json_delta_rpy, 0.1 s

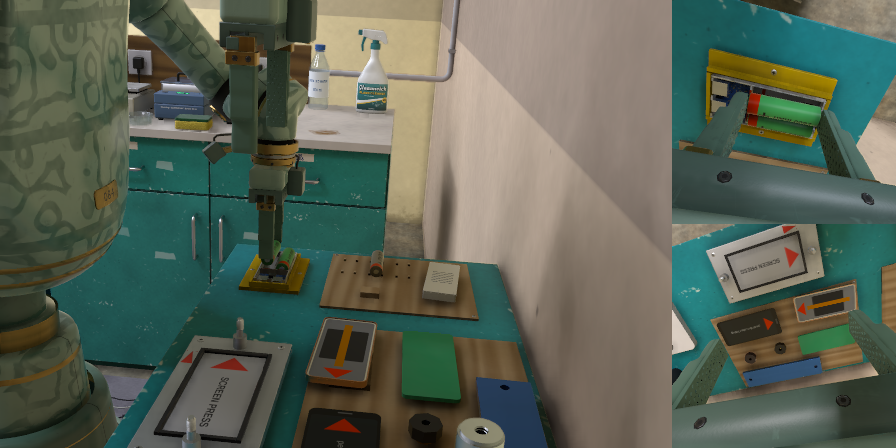R 384 -154 278, 0 0 -100, 0 100 0, 110. L 321 163 41, 0 -3 -100, -5 100 -3, 64. Base. Camera 537 -773 406, -12 94 -33, 99 14 5

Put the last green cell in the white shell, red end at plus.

{"left": {"position": {"x": -0.4, "y": 0.9, "z": -0.7}, "grip": 0.53}}
